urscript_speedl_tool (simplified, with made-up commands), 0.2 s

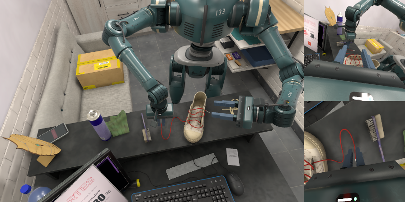R -26 745 451, 0 100 0, -100 0 1, 11. L 186 594 409, -92 20 33, 34 0 94, 44. Base. Camera 785, -7 79 61, 100 9 0

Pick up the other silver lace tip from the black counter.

right: speedl(in_tool([-0.157, -0.004, -0.095, 0.00, 0.00, 0.00]), a=5)
right: rq_move(230)
left: speedl(in_tool([0.000, 0.000, 0.000, 0.00, 0.00, 0.00]), a=5)
left: rq_move(152)
set_base([0.000, 0.000, 0.00])
